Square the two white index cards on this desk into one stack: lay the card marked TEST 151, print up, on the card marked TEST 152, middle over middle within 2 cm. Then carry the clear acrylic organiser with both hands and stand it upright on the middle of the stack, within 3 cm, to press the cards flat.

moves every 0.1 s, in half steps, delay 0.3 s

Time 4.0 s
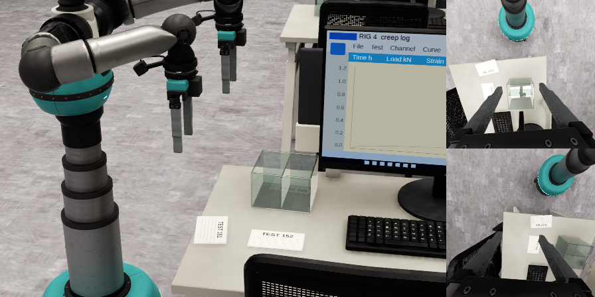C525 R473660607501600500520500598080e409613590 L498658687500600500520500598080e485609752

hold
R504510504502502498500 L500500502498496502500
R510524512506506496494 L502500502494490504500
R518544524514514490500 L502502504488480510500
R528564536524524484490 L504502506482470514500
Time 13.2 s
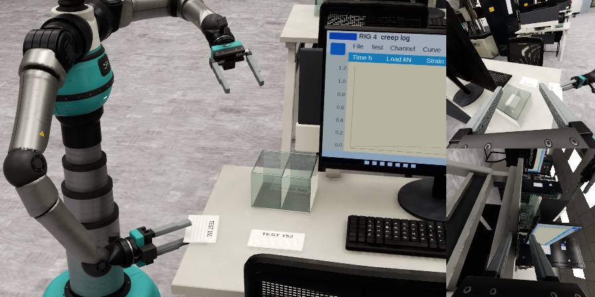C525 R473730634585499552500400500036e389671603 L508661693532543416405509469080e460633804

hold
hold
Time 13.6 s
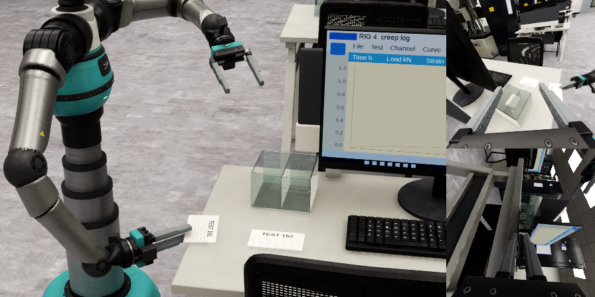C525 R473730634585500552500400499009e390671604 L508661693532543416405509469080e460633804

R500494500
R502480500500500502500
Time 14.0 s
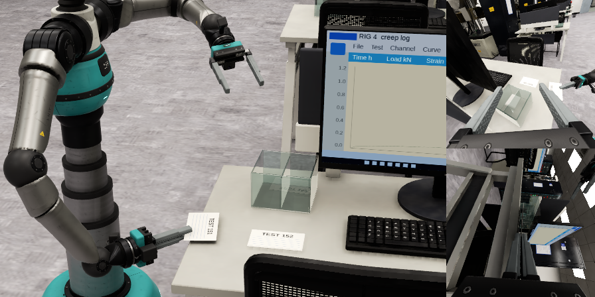C525 R474730634585500552500400499001e390671603 L508661693532543416405509469080e460633804

R524432488504500546500
R532438486504498554500
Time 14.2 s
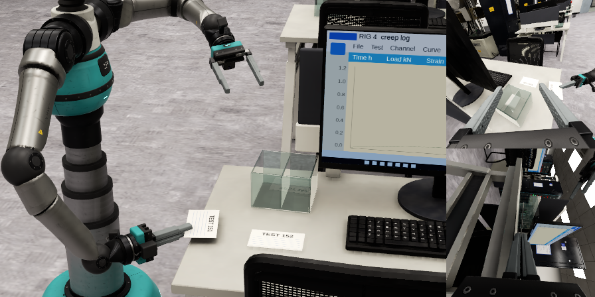C525 R474727634586501552501400500001e389670602 L508661693532543416405509469080e460633804

R538452486504502554500
R540464488504514550500
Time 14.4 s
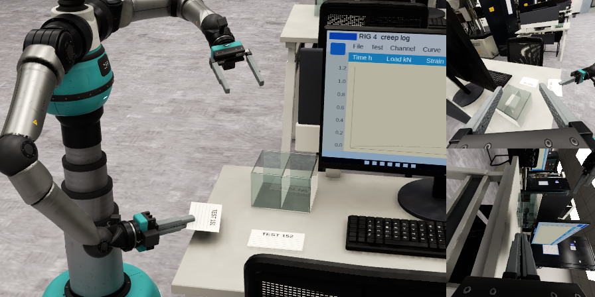C525 R476720633585512552515401499001e387661597 L508661693532543416405509469080e460633804

R534472494506522544500
R526482496506522532500
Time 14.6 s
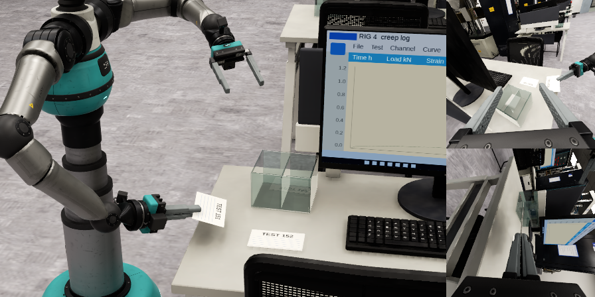C525 R480714631580529552535406497001e388648591 L508661693532543416405510469080e460633804

R520490496504520522500
R518492498504518518500
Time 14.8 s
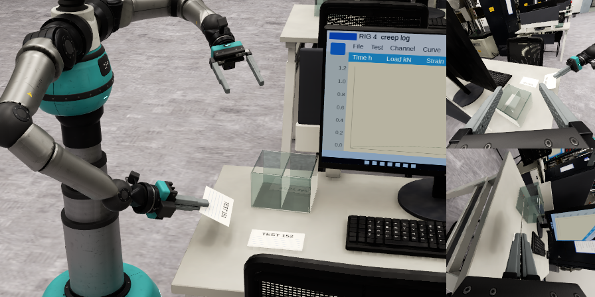C525 R484710630577542547551414493001e389641589 L508661693532543416405510469080e460633804

R520490500506520520500
R528488498510528526500
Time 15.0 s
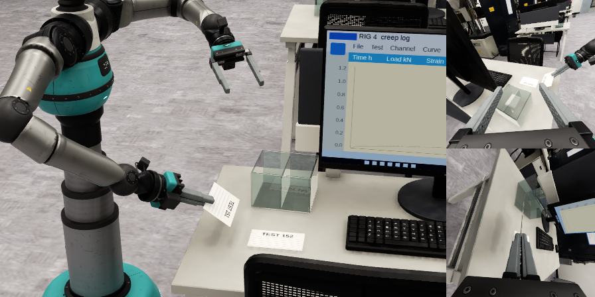C525 R487708630576550542559420487001e390638589 L508661693532543416405509469080e460633804

R534488498514536532500
R536490498516540532500
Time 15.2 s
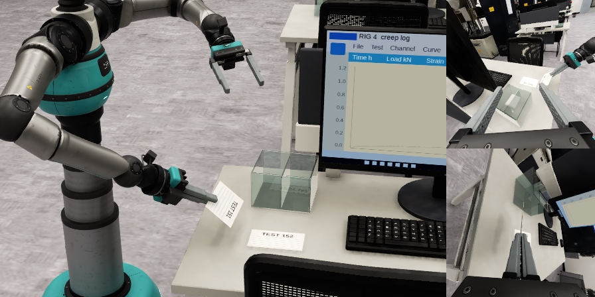C525 R489707629576554537563425481001e391637588 L508661693532543416405509469080e460633804

R538488494516544530500e540512502
R538488490518546528500e546512504
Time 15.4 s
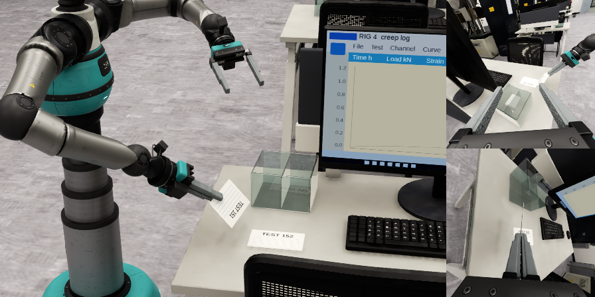C525 R492706629573560531568433470001e393636588 L508661693532543416405509469080e460633804

R538490488520546524500e544514506
R536494488520546520500
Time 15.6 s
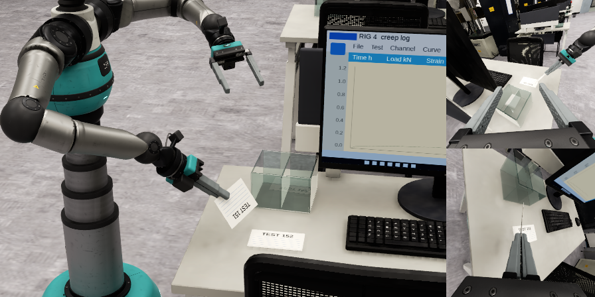C525 R496705629570567524569444455001e397638588 L508661693532543416405510469080e460633804

R536494486520548516500
R534498486518550512500
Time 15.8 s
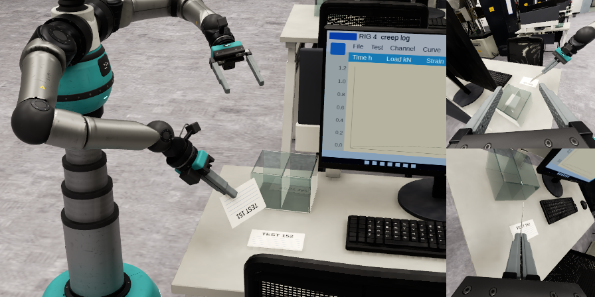C525 R500704628567573517565454439001e402639589 L508661693532543416405509469080e460633804

R534498486514552508500
R534500488506554504500
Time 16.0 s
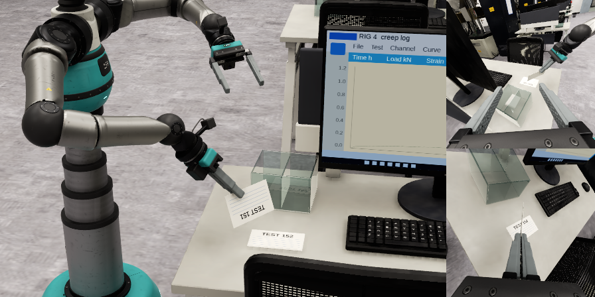C525 R504703626564576511556464425001e406641590 L508661693532543416405510469080e460633804

R534502492502556500500e556526526
R536508492500556500500e564524532
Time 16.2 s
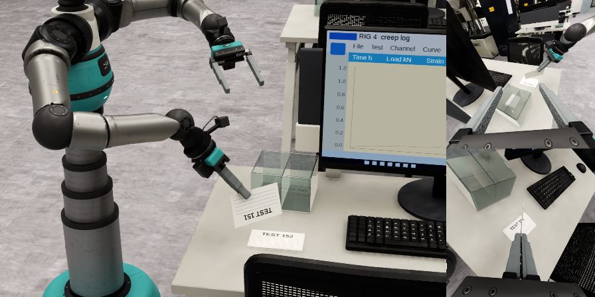C525 R508703625562578504542472414001e411643591 L508661693532543416405510469080e460633804

R536514490498554500500e566526538
R530522494498548500500
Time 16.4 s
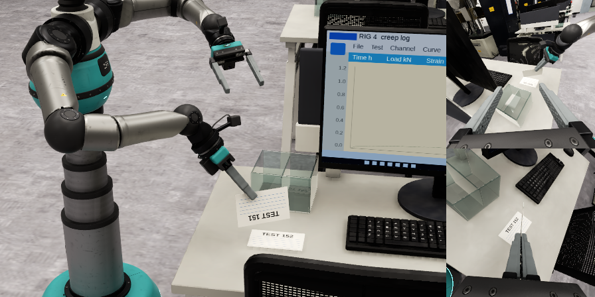C525 R512703624561579493524474406001e416646593 L508661693532543416405510469080e460633804

R522524496500538498500
R512526498500522498500
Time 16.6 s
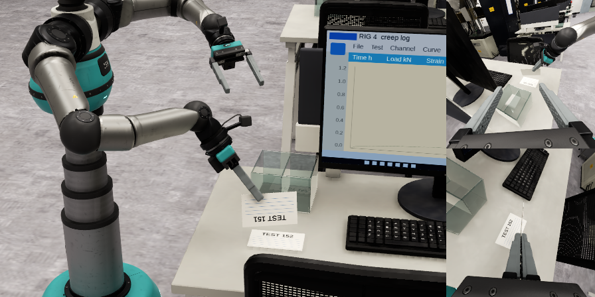C525 R516704623558579481504474404001e423649597 L508661693532543416405510469080e460633804

R504522498500508500500
R500512500
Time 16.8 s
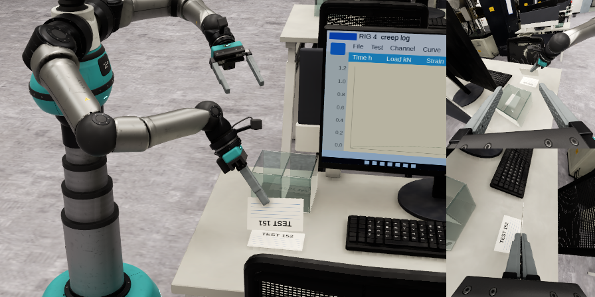C525 R519706622554579471487473404001e430652601 L508661693532543416405509469080e460633804

R500504500
hold
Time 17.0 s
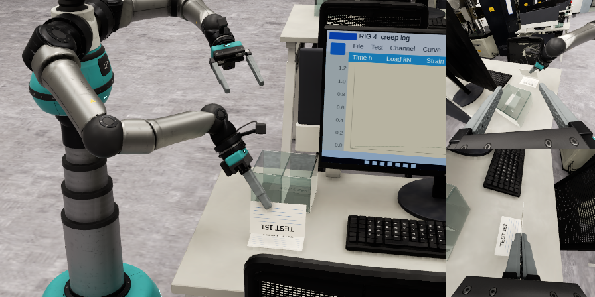C525 R520709622552579468481474405001e432654604 L508661693532543416405509469080e460633804

hold
R496508498500502500500
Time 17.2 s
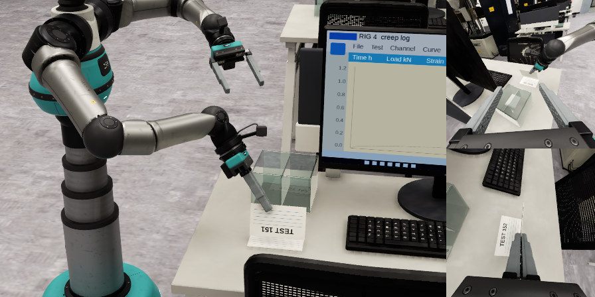C525 R520710622552579467481474405001e433655604 L508661693532543416405509469080e460633804

R492514498
R494514500
R498508500500500500523
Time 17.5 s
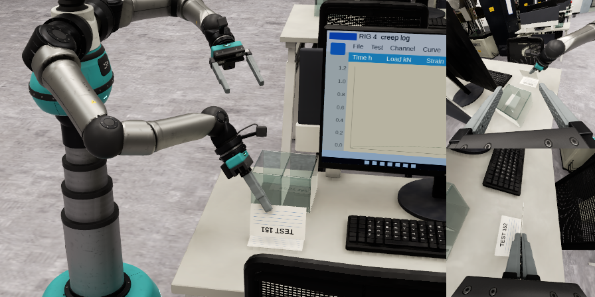C525 R520710622552579467481474405001e432655605 L508661693532543416405509469080e460633804

hold
hold
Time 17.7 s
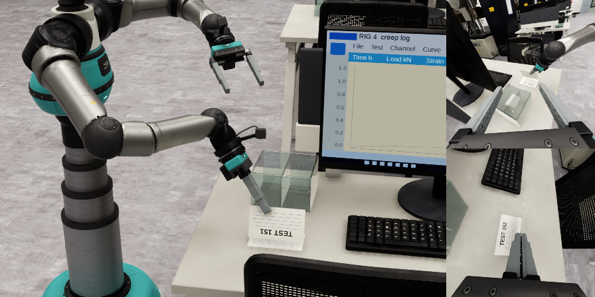C525 R519712622552579467480474406001e432656605 L508661693532543416405509469080e460633804

hold
hold
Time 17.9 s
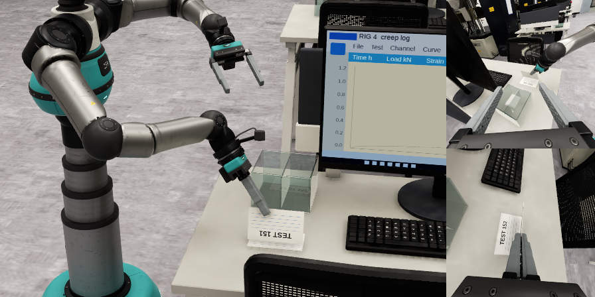C525 R519713622552579467480474406002e432656605 L508661693532543416405509469080e460633804

hold
R502502504
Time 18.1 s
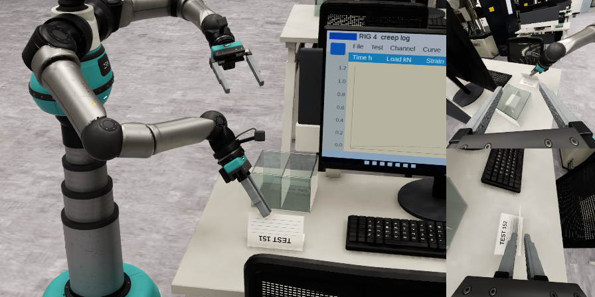C525 R519713622552579467480474406024e432656605 L508661693532543416405509469080e460633804

R504512520
R506524536
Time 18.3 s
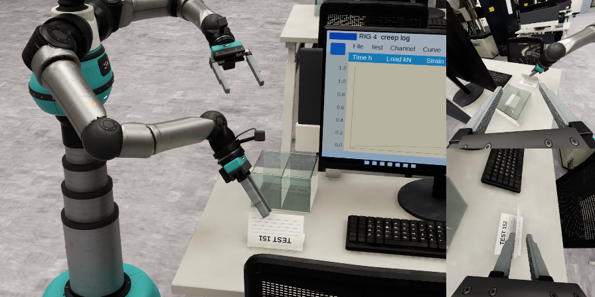C525 R519713622552579467480474406024e432656605 L508661693532543416405509469080e460633804

R508538542
R508550538
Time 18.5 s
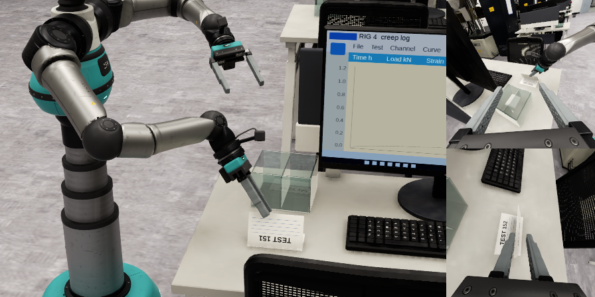C525 R519713622552579467480474406024e432656605 L508661693532543416405509469080e460633804

R506556528
R504552520
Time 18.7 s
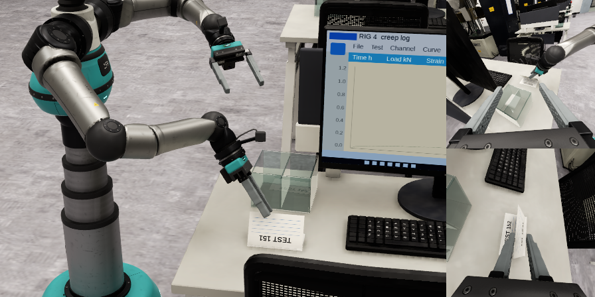C525 R520715626552579467480474406024e434658607 L508661693532543416405509469080e460633804

R504530520
R504508524
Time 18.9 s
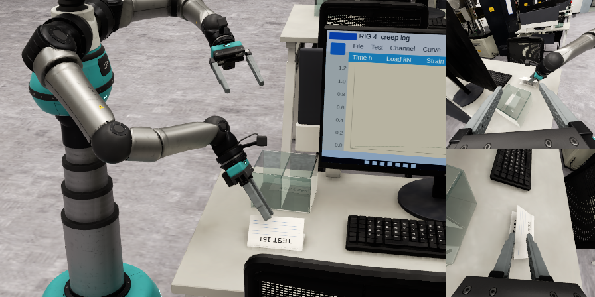C525 R521721630551579467480474406024e436661611 L508661693532543416405509469080e460633804

R506494524
R504490520
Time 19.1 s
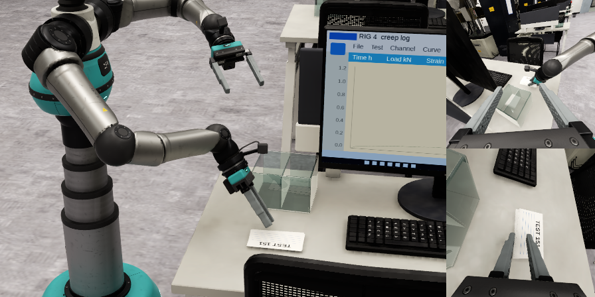C525 R521727632551579467480474406024e437664614 L508661693532543416405509469080e460633804

R502492512
hold
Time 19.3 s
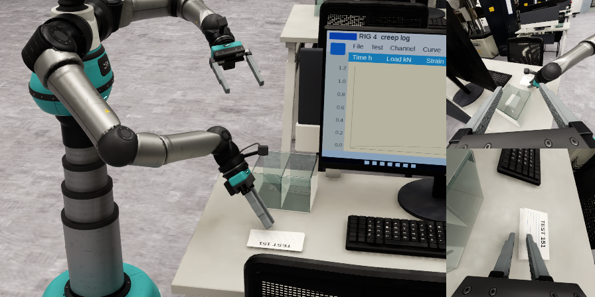C525 R522728636552579467480474406024e438665616 L508661693532543416405509469080e460633804

hold
hold
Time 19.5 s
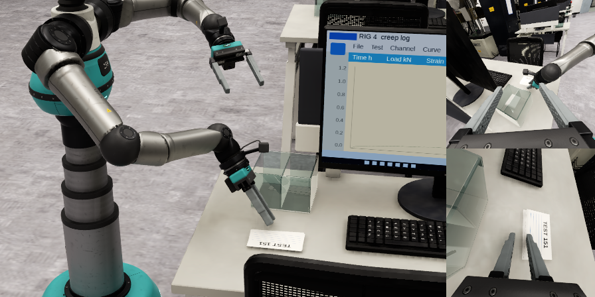C525 R522727637552579467480474406024e439665617 L508661693532543416405509469080e460633804

R500482500 L508516504500496502500
R500458502502500502500 L516534508498492506473
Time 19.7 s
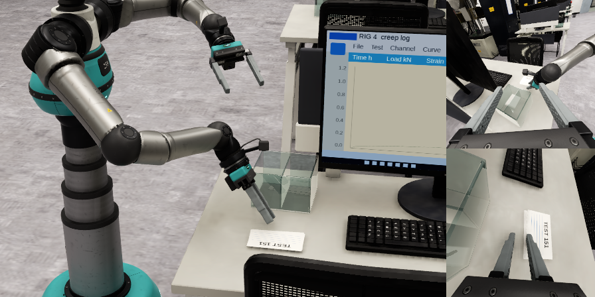C525 R522726638552579467480474406024e439665617 L508661693532543416405509469080e460633804

R500430506510504512500 L530560518494482514500
R498410514520506522506e526450488 L544582528492472520460
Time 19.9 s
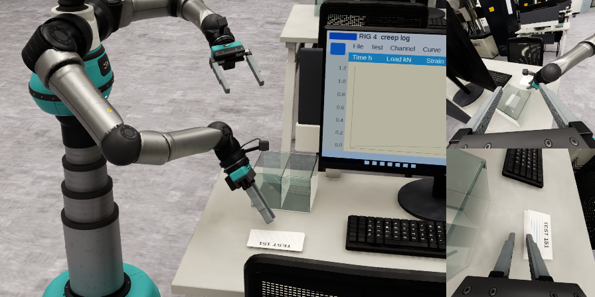C525 R522726638552579467480474406024e439665617 L508661693532543416406509468080e460633804

R496404524528508528500 L550598538492466526460
R496408538532508532506 L550600542492462528460
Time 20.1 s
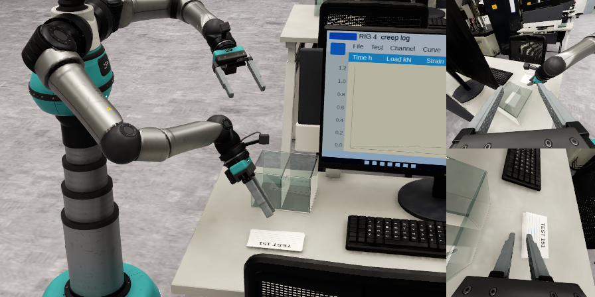C525 R522720638550580468480475405024e439664616 L511666694535543417407506464070e460634804

R502428566530508532500 L552602542490460528460
R506454586528506530500 L552604536490460528461
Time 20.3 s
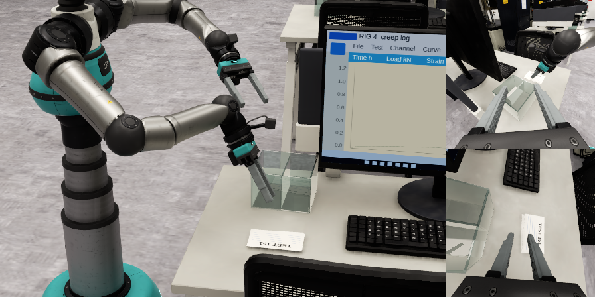C525 R522707641539589476479484404030e444656614 L517679699542544421413494451048e459641804

R506496582520506522500 L552604526492466524500e500562470
R506528560510504510500 L550598510496474518500e510554460
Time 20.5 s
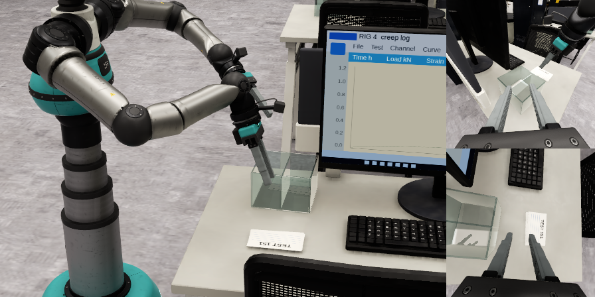C525 R522699647528595486477493403036e449651618 L523690703548546426422483439030e457647803

R502538530504502504500 L542578488498486508500
R502530510 L530558472
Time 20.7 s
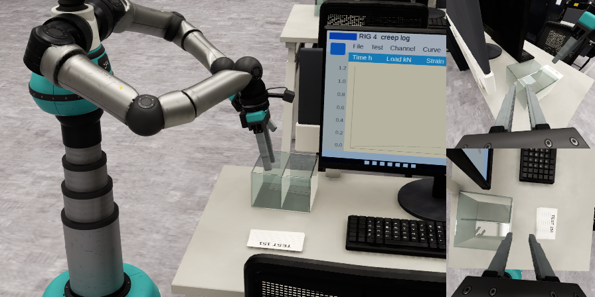C525 R522697657519598494476499403036e455650625 L528702706553549431433474430012e457654799

R500516502 L518532470
R500506500 L510516476
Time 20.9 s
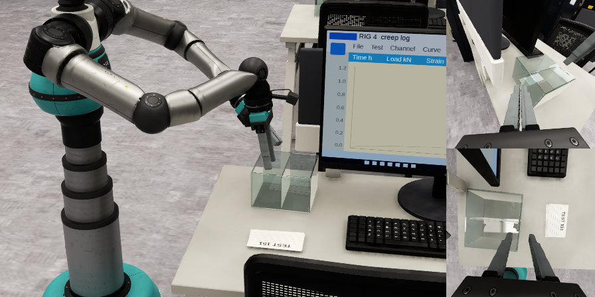C525 R523701660517598495475500403036e455651627 L532709706555550433438471427000e458657797

L504506488
hold
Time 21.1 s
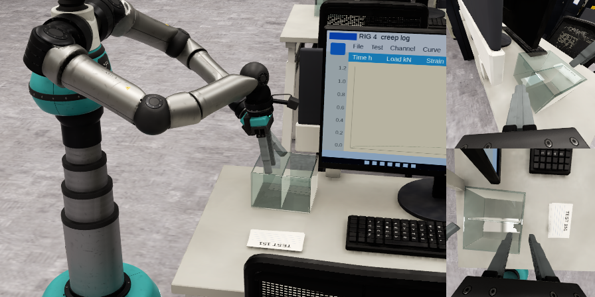C525 R523704661517598496475500403036e456652628 L535714703555550433439470427000e460661792

hold
hold
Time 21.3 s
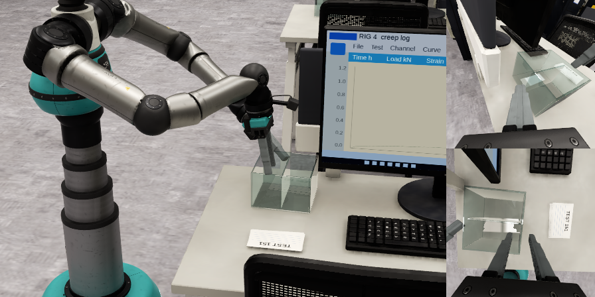C525 R523704661517598496475500403036e455653628 L536715700556550433439470427000e461663789

hold
R500514502 L500500494500502502500
R500528502500500500497 L498500490500504502500
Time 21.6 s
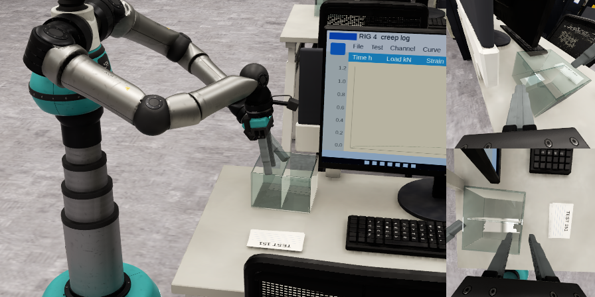C525 R523704661517598496475500403036e455653628 L536715700556550433439471427000e461664789

R500540502 L498500486
R500544500 L498500484
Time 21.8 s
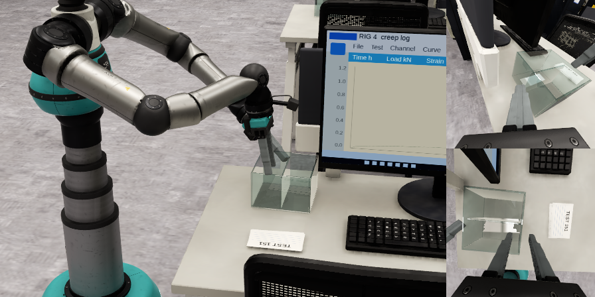C525 R523704661517598496475500403036e455653628 L536715700555550433439471427000e461664789

R500538500500500500493 L498502486
R500524500500500500481 L500500488
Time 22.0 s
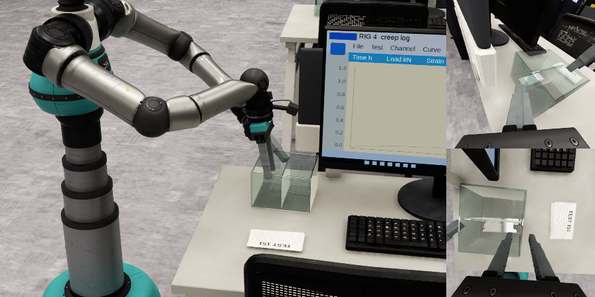C525 R523709661517598496475500403033e455655629 L536715699554550432438470428000e462663788

R500512502 L498500490
R500504500500500500484 L496500492
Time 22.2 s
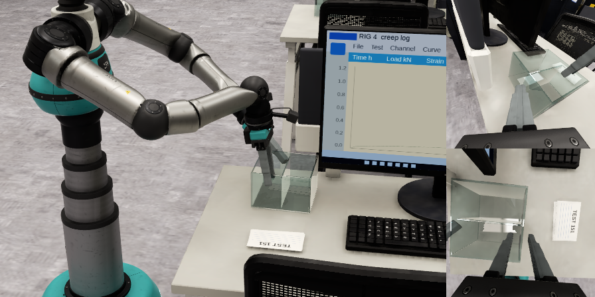C525 R523713661517599495475500403028e454656629 L535716697554550432438470428000e462664787

R500500500 L496502492
L496500488
